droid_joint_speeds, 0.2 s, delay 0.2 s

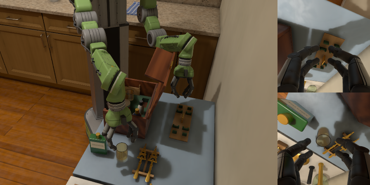R joints 6 46 28 21 151 100 50, 731 -258 880, 20 1 -98, -6 100 0, 61, tips 18 -39 146, 18 38 146, -18 38 146, -18 -38 146. L joints -3 -7 52 70 51 -122 -67, 568 134 867, 28 -16 -95, 42 91 -3, 20, tips 18 18 146, 18 -18 146, -18 -18 146, -18 18 147. Torso joints 681. Base. Camera 1282 -488 1570, -70 38 -61, 45 89 3

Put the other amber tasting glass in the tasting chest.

[0.00, 0.01, -0.01, -0.01, 0.01, -0.01, -0.04, 0.51, 0.000, 0.000, 0.000, 0.000, 0.000, 0.000, 0.000, 0.000, 0.000, 0.000, 0.000, 0.000, -0.07, 0.68, -0.41, -0.49, -0.07, 0.30, -0.60, 0.83, 0.000, 0.000, 0.000, 0.000, 0.000, 0.000, 0.000, 0.000, 0.000, 0.000, 0.000, 0.000, 0.000, 0.000, 0.000, 0.00]
